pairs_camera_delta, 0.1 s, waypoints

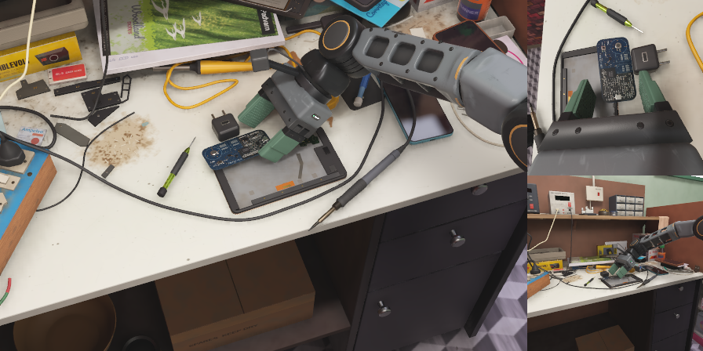R -4 -62 1196, -68 66 32, -41 -71 57, 67. Camera 978, 0 -56 -83

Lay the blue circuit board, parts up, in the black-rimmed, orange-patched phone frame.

position x=+3 y=+8 z=-4 rotation rx=-0.2 ry=-0.2 rz=+0.1
